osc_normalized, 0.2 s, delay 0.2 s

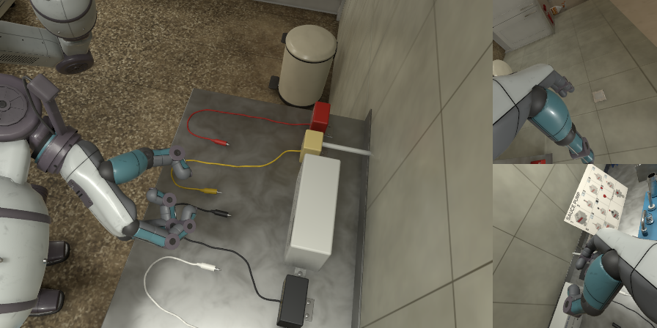R 704 -259 337, 91 18 -38, 4 -93 -36, 21, tips 24 27 133, 26 83 135, 8 54 93. L 687 302 387, 89 -43 17, -46 -87 19, 119, tips 21 13 152, 30 -130 154, 6 -130 154. Camera 729 -507 823, 10 51 -85, 99 -12 4

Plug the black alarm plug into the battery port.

[-0.027, 0.094, -0.119, -0.045, 0.122, -0.071, 0.76, -0.002, -0.003, -0.001, 0.000, 0.000, 0.000, 0.000, 0.000, 0.000, 0.000, 0.000, 0.000, 0.000, 0.000, 0.000, -1.00, 0.000, 0.000, 0.000, 0.000, 0.000, 0.000, 0.000, 0.000, 0.000]
